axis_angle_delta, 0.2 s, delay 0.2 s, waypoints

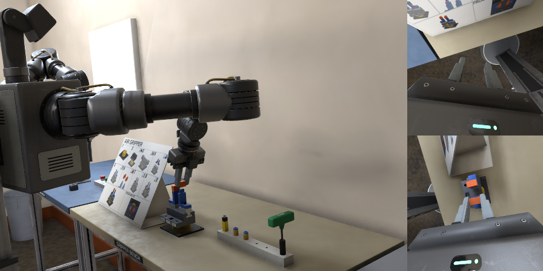R 450 -207 168, 12 40 -91, 96 -28 0, 24. L 370 183 227, 0 0 -100, -71 -70 0, 44. Base. Camera -523 -1140 500, 76 64 -14, 64 -77 -7

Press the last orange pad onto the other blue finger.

right position: 0.0 0.2 -0.5; rotation: 0.00 0.00 1.00 2.0; gripper: 0.0
left position: 0.0 0.0 0.0; rotation: 0.26 -0.61 -0.75 0.4
base: 0.0 0.0 0.0
